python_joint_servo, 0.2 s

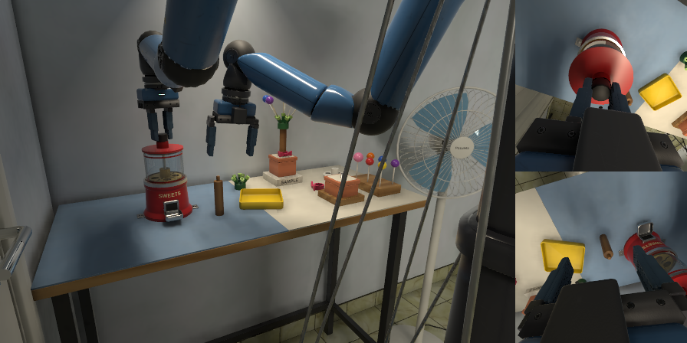R joints -27 14 102 0 -109 -137, 488 -10 196, 12 6 -99, 27 96 10, 94. L joints -11 42 62 0 -104 11, 657 99 225, 0 0 -100, 0 -100 0, 28. Torso joints 845. Camera -177 426 373, 75 -59 -28, -62 -79 -1
right.servo_j([-0.465, 0.252, 1.787, 0.004, -1.903, -2.394])
right.gripper.move(0.094)
left.servo_j([-0.199, 0.737, 1.084, 0.002, -1.818, 0.198])
left.gripper.move(0.028)
torso.move(0.845)

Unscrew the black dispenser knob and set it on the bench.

right.servo_j([-0.464, 0.253, 1.785, 0.004, -1.902, -2.394])
left.servo_j([-0.199, 0.746, 1.067, 0.002, -1.818, 0.661])
left.gripper.move(0.019)
